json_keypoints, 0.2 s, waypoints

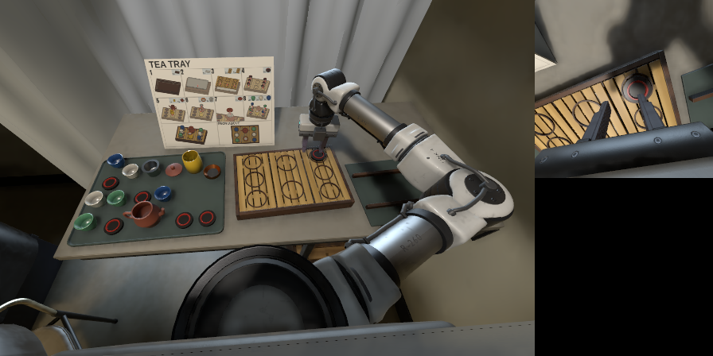R 723 -186 85, 1 0 -100, -10 -99 0, 45. Base. Camera 242 -5 607, 58 -4 -82, -6 -100 0
{"arm": {"points": [721.8, -186.6, 204.9, 726.0, -153.9, 85.0, 719.5, -219.0, 84.9]}, "base": [0.0, 0.0, 0.000]}

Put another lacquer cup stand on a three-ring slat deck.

{"arm": {"points": [718.3, -132.3, 217.9, 721.5, -98.0, 98.0, 717.0, -166.3, 97.8]}}
